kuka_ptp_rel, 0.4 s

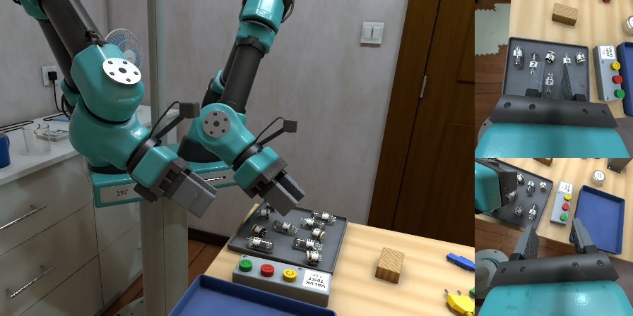R joints -2 35 95 63 28 -128, 688 -127 1003, 51 67 -54, 86 -42 29, 59. L joints -24 47 115 -102 62 -36, 672 49 960, 65 48 -58, 59 -80 0, 31. Camera 1161 -317 1253, -84 43 -34, 45 89 4

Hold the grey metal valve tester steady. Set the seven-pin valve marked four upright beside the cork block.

R: PTP_REL {A1 1.70, A2 6.32, A3 -3.92, A4 21.55, A5 -0.43, A6 -2.42}
